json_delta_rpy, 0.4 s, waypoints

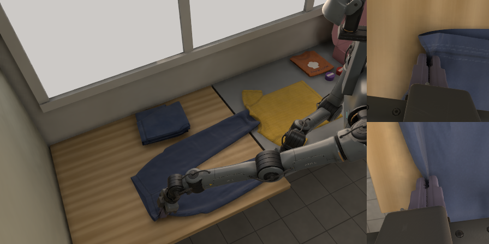R 315 149 18, 28 21 -94, 67 -74 4, 5. L 741 480 18, 34 19 -92, 58 -82 4, 6. Base. Camera 327 1102 1355, 27 -63 -73, -95 -30 -9

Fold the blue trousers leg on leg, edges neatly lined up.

{"right": {"position": {"x": 1.8, "y": -4.8, "z": 13.1}, "rotation": {"roll": 1.7, "pitch": -1.2, "yaw": 0.0}, "grip": 0.00}, "left": {"position": {"x": -1.4, "y": -2.0, "z": 5.8}, "rotation": {"roll": 0.6, "pitch": -0.2, "yaw": 0.3}}}
